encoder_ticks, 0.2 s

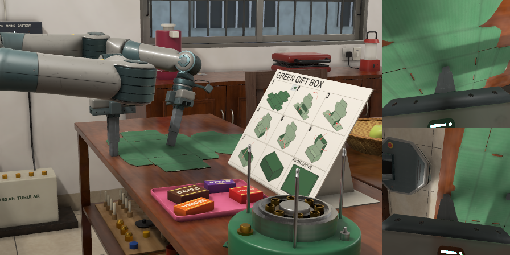R joints 83 21 -88 115 84 -91 1, 493 -27 12, 0 0 -100, 100 4 0, 0. L joints 89 9 -98 54 113 -87 44, 687 17 18, -28 -18 -94, 4 -98 18, 0. Torso joints 556. Camera 174 -1673 439, 32 93 -21, 95 -32 0
2997,2292,1041,3352,3005,1007,2059,0,3064,2152,931,2663,3338,1054,2546,0,556

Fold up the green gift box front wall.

3000,2290,1042,3335,3004,1006,2043,0,3054,2148,927,2655,3335,1057,2542,0,555
